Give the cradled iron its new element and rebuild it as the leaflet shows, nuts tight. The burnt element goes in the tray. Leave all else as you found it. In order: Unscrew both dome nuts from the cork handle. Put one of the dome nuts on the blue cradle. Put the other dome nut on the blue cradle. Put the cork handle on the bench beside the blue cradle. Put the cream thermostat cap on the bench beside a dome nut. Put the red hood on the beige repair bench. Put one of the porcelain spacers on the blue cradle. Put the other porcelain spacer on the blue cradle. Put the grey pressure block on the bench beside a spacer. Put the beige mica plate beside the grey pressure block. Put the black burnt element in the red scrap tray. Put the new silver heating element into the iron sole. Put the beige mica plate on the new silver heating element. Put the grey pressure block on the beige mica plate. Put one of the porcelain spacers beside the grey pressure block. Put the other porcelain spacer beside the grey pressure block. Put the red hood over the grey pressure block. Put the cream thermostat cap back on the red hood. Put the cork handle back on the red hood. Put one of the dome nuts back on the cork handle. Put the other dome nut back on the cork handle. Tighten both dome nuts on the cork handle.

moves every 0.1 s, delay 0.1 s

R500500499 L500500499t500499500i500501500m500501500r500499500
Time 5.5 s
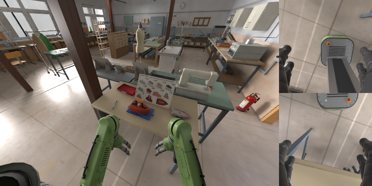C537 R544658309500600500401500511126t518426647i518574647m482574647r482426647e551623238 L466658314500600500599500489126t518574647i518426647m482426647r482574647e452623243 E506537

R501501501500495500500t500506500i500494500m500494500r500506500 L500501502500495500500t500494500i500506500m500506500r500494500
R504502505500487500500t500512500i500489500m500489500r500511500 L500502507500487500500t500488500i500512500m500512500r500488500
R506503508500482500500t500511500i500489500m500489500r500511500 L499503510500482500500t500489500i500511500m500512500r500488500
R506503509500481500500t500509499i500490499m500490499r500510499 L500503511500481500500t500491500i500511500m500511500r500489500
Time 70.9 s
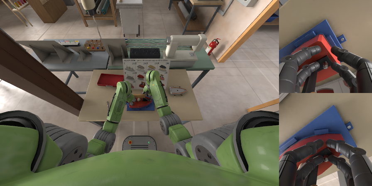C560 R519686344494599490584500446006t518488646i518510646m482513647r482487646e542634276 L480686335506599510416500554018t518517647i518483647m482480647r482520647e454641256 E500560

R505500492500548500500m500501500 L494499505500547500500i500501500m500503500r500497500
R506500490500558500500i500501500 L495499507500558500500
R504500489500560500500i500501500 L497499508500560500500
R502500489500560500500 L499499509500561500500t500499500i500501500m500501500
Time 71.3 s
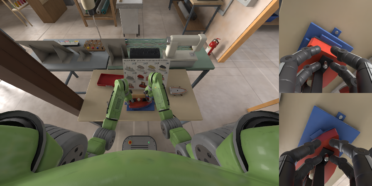C560 R520686342489599496541500409014t518485646i518515647m482516647r482485647e544638270 L478686337510599504459500591017t518516647i518484647m482483647r482517647e455639260 E500560

R499500489499561500500 L500499509500561500500
R497500490499561500500 L503499509501560500500r500499500
R495500491500558500500 L505500508501558500500
R495500493500546500500 L505500505500547500500
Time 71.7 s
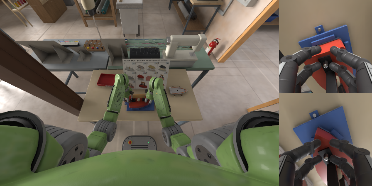C560 R520686338490599505454500411015t518485646i518516647m482516647r482485647e545643262 L479686340510599494546500589015t518516646i518484647m482484647r482516647e456634269 E500560

R496500495499532500500 L503499502500532500500
R498500497499517500500 L502499500501516500500
hold
hold
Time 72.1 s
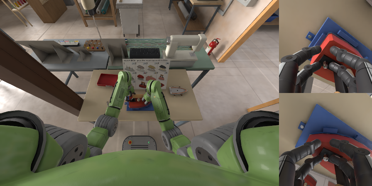C560 R518686336494599509417500445015t518485646i518516647m482516647r482485647e545644259 L480686342506599490583501556015t518515646i518484647m482484647r482515647e458630273 E500560

L500500499500500499500
Rm500499500 Lr500500499
L500500498500500500500
hold
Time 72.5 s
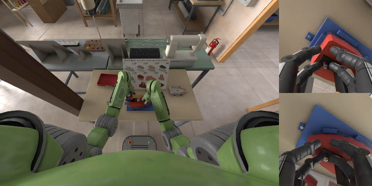C560 R518686336494599509416500445015t518485646i518516647m482516647r482485647e545644259 L480687342506599490583500555015t518515646i518484647m482484647r482515646e458630273 E500560

Lt500497500i500503500m500503500r500498500
Lt500495500i500505500m500505500r500496500
Lt500495500i500505500m500505500
Lt500495500i500505500m500505500r500495500
Lt500495500i500505500m500501500r500495500
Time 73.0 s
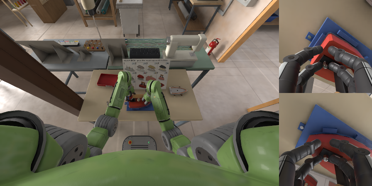C560 R518686336494599509416500445015t518485646i518516647m482516647r482485647e545644259 L480687342506599490583500555007t518511647i518488647m482488647r482514647e458630273 E500560

Lt500495500i500505500r500494500
Re499501502 L500500498500496500500t500496500i500505500r500494499e500496499
Rm500499500 L498500496500475500500t500497499i500505498m500507498r500494498
L495500492500453500500t500488493i500519489m500522489r500480489
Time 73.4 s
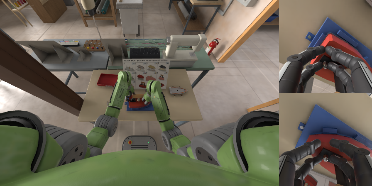C560 R519686336494599509416500445015t518485646i518516647m482516647r482485647e545645259 L480686342506599491582500557000t518506647i518492647m482488647r482511648e458630273 E500560

L494499490500442500500t500493496i500512494m500515494r500488494
Rm500498500 L495499490500440500500t500498499i500503498m500506498r500495498
L498499490500440500500t500499499
L500499489500439500500
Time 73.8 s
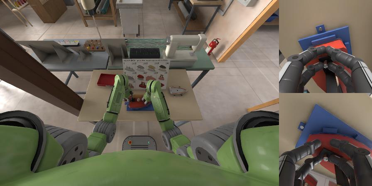C560 R518686336494599509417500445015t518485646i518516647m482516647r482485647e545645259 L478687339511599498519500598000t518506646i518494646m482489647r482511647e455635266 E500560

Rm500499499 L503500489500439500500
L505500490499442500500
L505500493499454500500
L504500495500467500500t500498499i500503499
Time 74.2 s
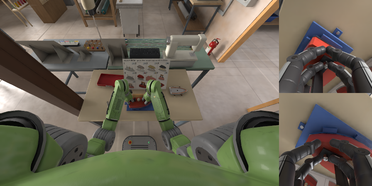C560 R518686336494599509417500445015t518485646i518516647m482515646r482485647e545645260 L479686336509599507436500577000t518507646i518494646m482489647r482512647e454639258 E500560

L502500497500483500500t500501499i500500499m500503498r500496498
Lt500506500i500494500m500499499r500500499
L500499499t500509501i500491501m500496500r500503500
L499498500500505500500m500495500r500504500
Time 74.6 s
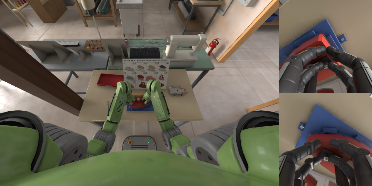C560 R518686336494599509417500445015t518485646i518516647m482515646r482485647e545645260 L480687335506599510416500554000t518509646i518492646m482489646r482512647e454640256 E500560

L497498502500526500500
L495499505500548500500t500501500m500498500
Rm500500501 L495499508500558500500
L496500509500560500500
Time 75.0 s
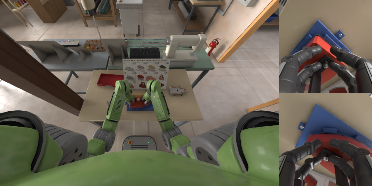C560 R518686336494599509417500445015t518485646i518516647m482515646r482485647e545645260 L479686336509599507441500581015t518516647i518485647m482484647r482516647e454639259 E500560

L498500509500561500500r500499500
L501499509500560500500
L503499508501560500500
L505499508501558500500
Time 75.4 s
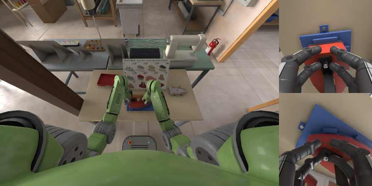C560 R518686336494599509417500445015t518485646i518516647m482516647r482485647e545645260 L478686340511599496525501597015t518516647i518485647m482484647r482516647e456634267 E500560

Rm500500499 L505499505500546500500
L504500503500532500500
L501500501501517500500
hold
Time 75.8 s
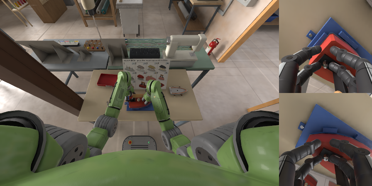C560 R518686336494599509417500445015t518485646i518516647m482516647r482485647e545645259 L480686342506599490581501559015t518516647i518485647m482484647r482515647e458630273 E500560

Rm500499500 Lr500501500
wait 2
L501500498r500500499
Rt500502500i500497500m500497500r500503500 Lt500497500i500503500m500503500r500497500
Rt500504500i500495500m500495500r500506500 Lt500495500i500505500m500505500r500495500
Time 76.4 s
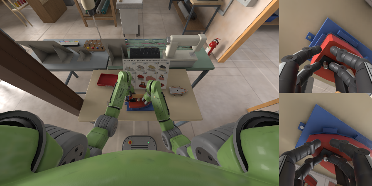C560 R519687336494599509417500445015t518485646i518516647m482516646r482485647e545645259 L480686342506599491583500555015t518516647i518485647m482484647r482516647e458630273 E500560

Rt500504500i500495500 Lt500495500i500506500m500505500
Rt500504500i500495500m500494500r500503500 Lt500495500i500506500m500505500r500494500
R500500500t500504500i500495500m500493499r500501499 Lt500495500i500506500m500502500r500493499
Rt500504500i500495500m500492499 Lt500495500i500506500m500500499r500493499
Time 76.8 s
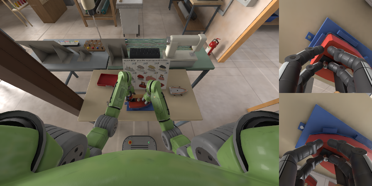C560 R518686336494599509417500445005t518489646i518511647m482515648r482488648e545645259 L480686342506599491583500555004t518510647i518490647m482488647r482514648e458630273 E500560

Rt500504500i500495500m500492499 Lt500499500i500502499m500503499r500496499
Rt500504500m500495499 Lt500497498i500506497m500508497r500492497
R500499500500497500500t500502499i500495498m500493497r500507498 L500500498500498500500t500498498i500505497m500508498r500493497
R503499503500478500500t500502498i500495497 L498500497500484500500t500494497i500510495m500512495r500487494
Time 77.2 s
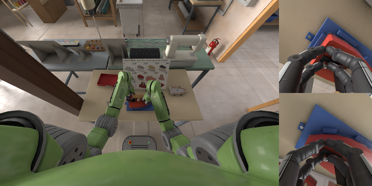C560 R518687336494599509417500445000t518493647i518507647m482511648r482487647e545645259 L480686342506599491583500555000t518507647i518494647m482489647r482511648e458630273 E500560

R505499506500458500500 L497500495500469500500t500498499i500504498m500506498r500493497
R505499507501449500500 L496500494500462500500
R504499507501447500500 L496500493500461500500
R504500507501446500500 L497500493500461500500
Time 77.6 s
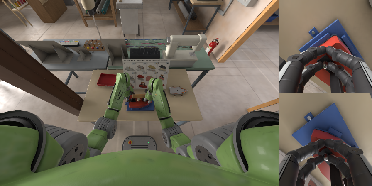C560 R520686338490599505455500411000t518493646i518505646m482511648r482490647e545643262 L479687341509599494557500582000t518507646i518494646m482489647r482511647e457632270 E500560

R502500507500449500500 L498500493500463500500
R501499506500460500500 L499499494500471500500m500506498
R501499504501473500500 L500499496500481500500
R501498502501486499500 L501499497500490500500
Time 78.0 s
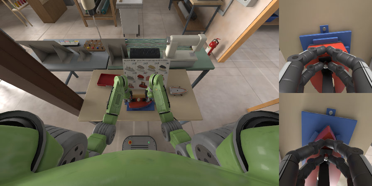C560 R520687341488599497524499403000t518493646i518506646m482512648r482490647e545640269 L478686339511599499508500600000t518507646i518494646m482490647r482512647e455636264 E500560

L501498498
R501497500r500505498 L500497499
R501496500 L500497499
R501496500 L500497499
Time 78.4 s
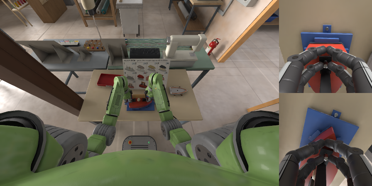C560 R520686341490599496537500407000t518493646i518506646m482512648r482489647e544639270 L478686338512599500499500600000t518507646i518494646m482489647r482512647e455636263 E500560

R501495500 L501497499
R501493500 L501494499
R501492500 L500492499
R500494499 L500494500t500498499i500503498
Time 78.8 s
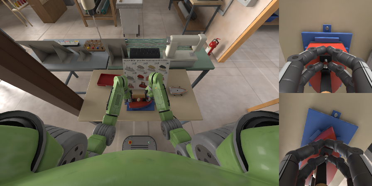C560 R520684341490599496536500407000t518493646i518506646m482511647r482491646e544638270 L478685338511599500499500600000t518507646i518494646m482489647r482512647e455636264 E500560

R500498499500500500500
Rm500497499 L500499499
Li500503499
hold
